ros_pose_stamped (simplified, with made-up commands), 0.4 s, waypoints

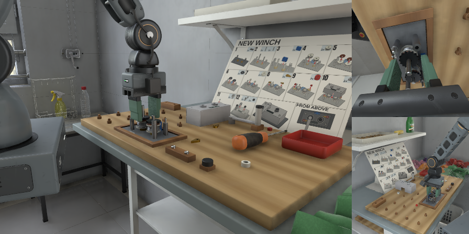R 379 46 71, 0 1 -100, 94 34 0, 41. Camera 234 -589 219, 33 92 -24, 94 -34 0
pose: {position: {x: 0.3790, y: 0.0464, z: 0.0707}, orientation: {x: -0.575, y: -0.818, z: -0.003, w: 0.002}}
gripper: {position: 0.0414}

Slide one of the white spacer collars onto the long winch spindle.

pose: {position: {x: 0.3785, y: 0.0457, z: 0.0937}, orientation: {x: -0.575, y: -0.818, z: -0.003, w: 0.002}}
gripper: {position: 0.0415}
